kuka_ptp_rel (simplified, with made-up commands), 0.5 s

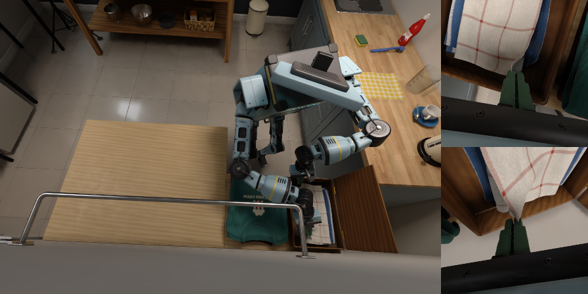R joints 91 26 -67 83 37 -66 -112, 701 -126 93, 68 12 -73, 12 96 26, 2. L joints 123 -1 -108 99 72 -82 86, 462 -56 80, 40 10 -91, -26 -94 -22, 2. Torso joints 421. Base. Camera 609 -578 1131, -39 14 -91, 27 96 4

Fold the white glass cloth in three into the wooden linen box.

R: PTP_REL {A1 2.28, A2 -2.02, A3 0.90, A4 -1.08, A5 1.48, A6 -0.87, A7 -0.94}
R: GRIP(0.0)
L: PTP_REL {A1 2.56, A2 3.59, A3 2.22, A4 2.26, A5 2.44, A6 -1.77, A7 -2.23}
L: GRIP(0.0)
